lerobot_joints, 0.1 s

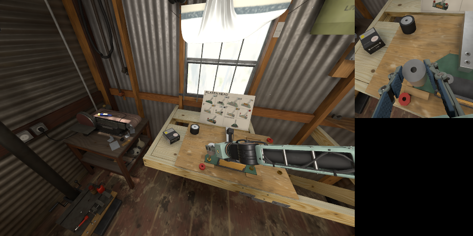R joints 44 47 77 135 -126 25 -95, 491 249 159, 52 50 -70, 69 -72 0, 48. Torso joints 413. Base. Camera -5 181 689, 69 43 -58, 53 -85 0
{"j1.pos": 44.2, "j2.pos": 46.6, "j3.pos": 76.6, "j4.pos": 134.7, "j5.pos": -126.3, "j6.pos": 25.1, "j7.pos": -95.2, "grip.pos": 35, "t1.pos": 413.0, "forward.pos": 0.0, "left.pos": 0.0, "turn_left.pos": 0.0}

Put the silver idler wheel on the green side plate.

{"j1.pos": 43.9, "j2.pos": 47.8, "j3.pos": 76.2, "j4.pos": 134.9, "j5.pos": -127.6, "j6.pos": 26.1, "j7.pos": -94.8, "grip.pos": 28, "t1.pos": 413.1, "forward.pos": 0.1, "left.pos": 0.1, "turn_left.pos": 0.0}
